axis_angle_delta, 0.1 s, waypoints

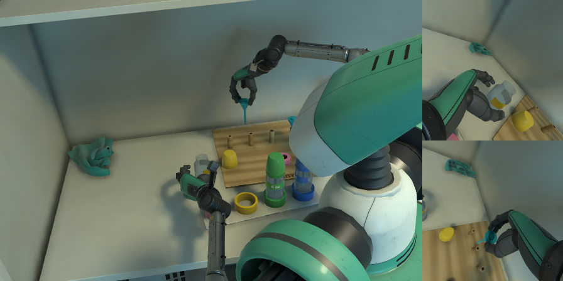R 593 -389 211, 1 -1 -100, 100 7 1, 30, tips 15 24 124, 24 69 126, 6 70 125, -10 42 57, -22 41 51. L 586 -152 70, 40 -85 -34, -90 -43 0, 70, tips 15 -4 125, 24 -88 125, 7 -89 125, -10 -40 66, -21 -39 60. Base. Camera -126 545 883, 56 -60 -57, -76 -65 -6

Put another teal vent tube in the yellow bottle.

right position: -0.3 7.4 2.3; rotation: 0.49 0.58 0.66 0.2; gripper: 1.5; thumb: -0.1 0.8 -0.2; index: -0.1 -0.4 -0.1; middle: 0.0 -0.5 -0.1; ring: 0.0 0.0 0.0; little: 0.1 -0.1 0.0
left position: 0.4 -1.0 0.1; rotation: 0.56 0.45 -0.69 0.6; gripper: 5.8; thumb: 0.0 -0.5 0.0; index: 0.0 0.8 0.0; middle: 0.0 0.7 0.0; ring: 0.0 0.0 0.0; little: -0.1 0.0 0.0
base: 0.0 0.0 0.0
